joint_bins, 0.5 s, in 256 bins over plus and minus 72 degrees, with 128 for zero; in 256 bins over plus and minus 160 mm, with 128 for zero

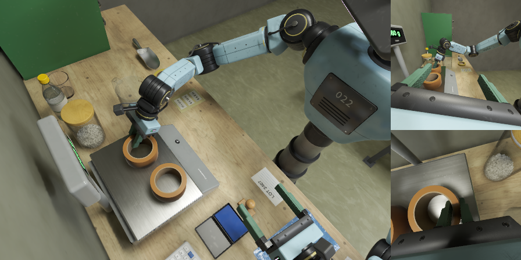R joints 41 41 -30 94 -138 86 25, 567 -329 133, 47 0 -88, 1 -100 0, 19. L joints 35 25 -19 101 113 -76 114, 430 62 306, -11 -99 -7, -97 12 -21, 110. Torso joints 402. Camera 677 82 838, -36 -40 -84, -81 59 7

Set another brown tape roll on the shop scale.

128 128 128 128 128 128 128 121 128 128 128 128 128 128 128 255 128
